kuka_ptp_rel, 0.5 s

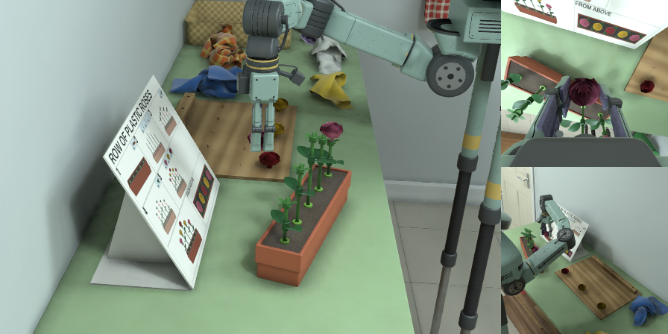R joints 4 109 -82 82 -72 101 -113, 659 349 199, 0 0 -100, 23 -97 0, 46. Torso joints 610. Base. Camera 603 1711 806, 5 -89 -44, -100 -7 3

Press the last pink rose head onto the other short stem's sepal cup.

PTP_REL {A1 -22.15, A2 1.48, A3 -4.31, A4 -23.60, A5 -2.22, A6 3.81, A7 -4.97}
GRIP(37.0)
